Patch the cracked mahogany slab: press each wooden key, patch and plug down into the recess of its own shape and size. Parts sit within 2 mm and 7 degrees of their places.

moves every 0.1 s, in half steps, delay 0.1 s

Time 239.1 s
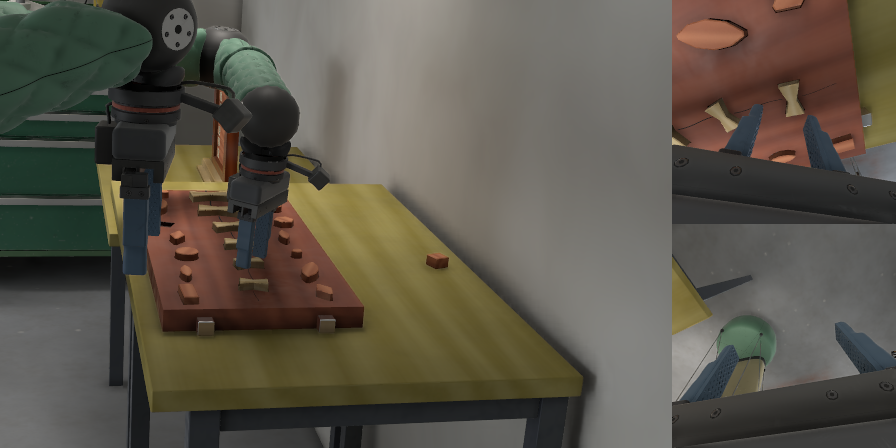C516 R462586507500600500505500400110e373562424 L482632644493600503462500408047e453575764

L549498544501540503500e494488506
Re511500502 L549498544502540501500
L546496545503540502500
L546500545503540502500
L550494542503540502500
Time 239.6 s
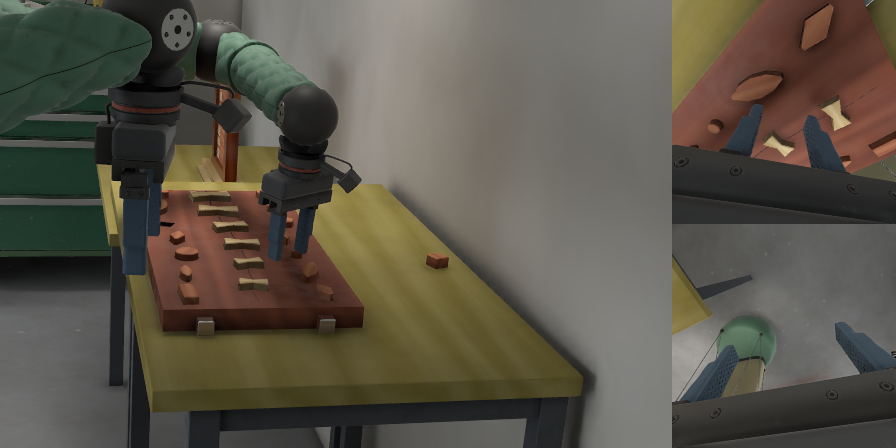C516 R462587507500600500505500400110e373562424 L495633655492599507432500427047e451573767

L547498543503540502500e501492498
Re511500502 L547498543503540502500e501488498
L549498547503540502500
L549500544504540500500
L549496544503540499500
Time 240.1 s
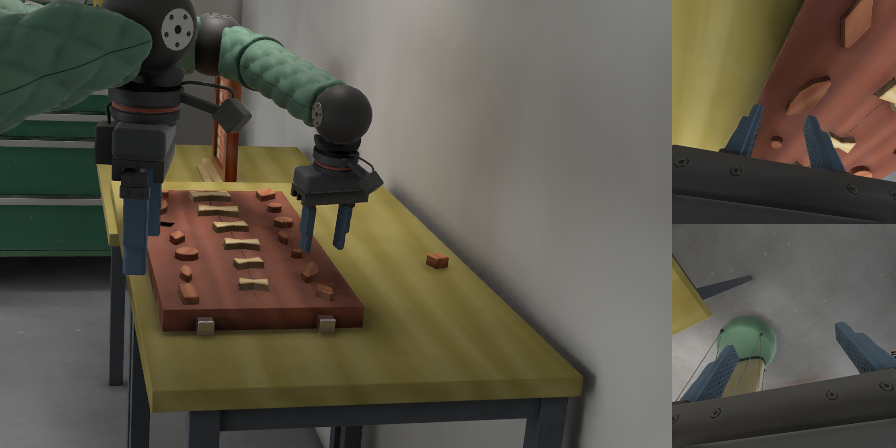C516 R462587507500600500505500400110e373562424 L508633666493599512410499456047e450570769

L549496544503540499500
L549496544504540500500
L549496544504540500500
L547498543504540500500e506488494
L549498544503540499500
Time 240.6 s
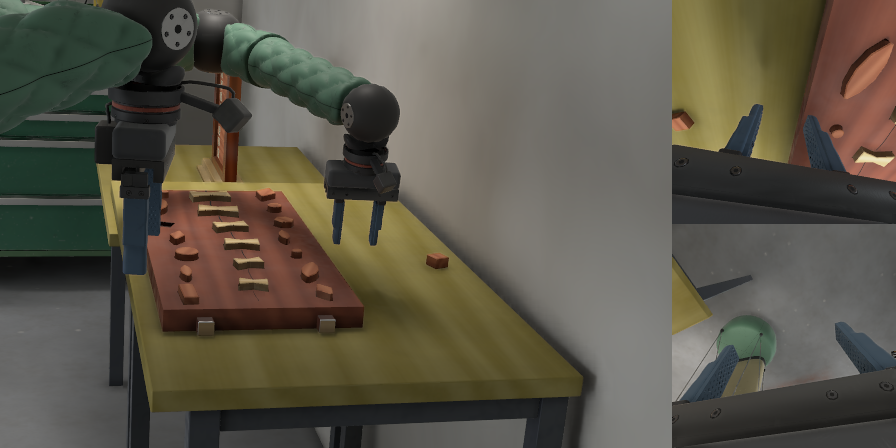C516 R462586507500600500505500400110e373562424 L521632676498598517400499490047e449569770

L550498542504542498500
L549498544504540498500
L549498544504540498500
L549498544504540498500
L549498544504540498500
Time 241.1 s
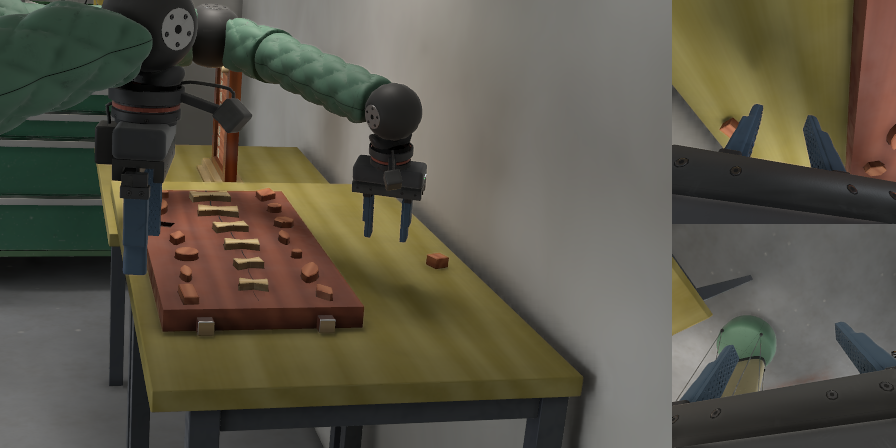C516 R462586507500600500505500400110e373562424 L534633687505598520403500526047e448566771

L549498544504540498500
L547500543504540498500e505494496
L549502544504540498500
L547502543502540497500
L547504543502540497500
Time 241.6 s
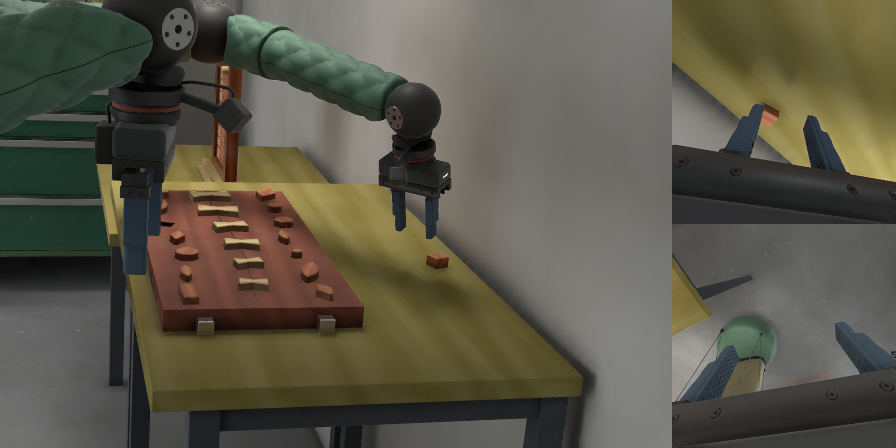C516 R462586507500600500505500400110e372562424 L547633698514597520419499558047e447565772

L539504536502538497500
L532504528502534497500
L520504518502526497500
L512504511502518497500
L502502504501510498500
